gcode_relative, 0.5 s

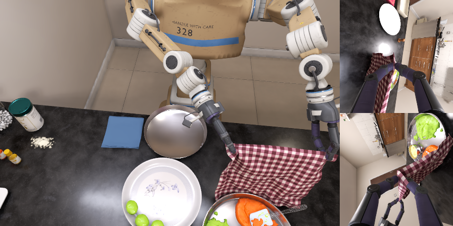R 684 113 256, 78 56 -28, -42 15 -89, 0, tips 0 -2 146, 0 11 148. L 685 362 276, 66 30 -69, 67 18 72, 0, tips 0 3 147, 0 -9 148. Camera 1024 -19 867, -58 -7 -81, -11 99 0

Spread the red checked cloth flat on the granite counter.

T1 G91 G1 X-47.1 Y-0.1 Z-73.1 A4.2 B23.5 C-5.2 S0.3
T2 G91 G1 X-52.1 Y0.0 Z-77.9 A0.6 B13.8 C0.5 S0.0
